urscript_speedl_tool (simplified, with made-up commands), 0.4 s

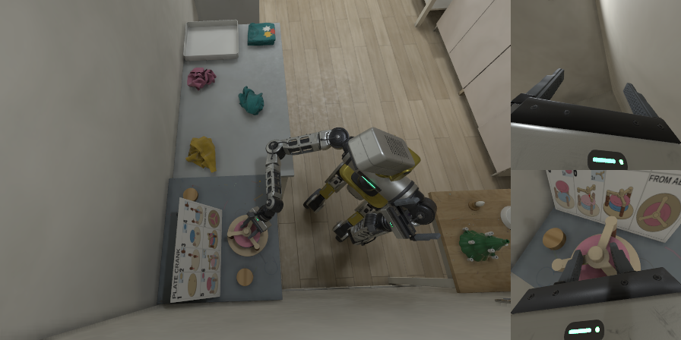R -74 1246 189, -62 65 -45, -59 0 81, 51. L 487 792 156, 35 -93 -11, 48 28 -83, 110. Base. Camera 2233, -2 93 37, 100 3 0

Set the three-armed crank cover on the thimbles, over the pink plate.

right: speedl(in_tool([0.048, 0.041, -0.111, 0.00, 0.00, 0.00]), a=5)
right: rq_move(138)
left: speedl(in_tool([0.000, 0.000, 0.000, 0.00, 0.00, 0.00]), a=5)
left: rq_move(0)
set_base([0.000, 0.000, 0.000])
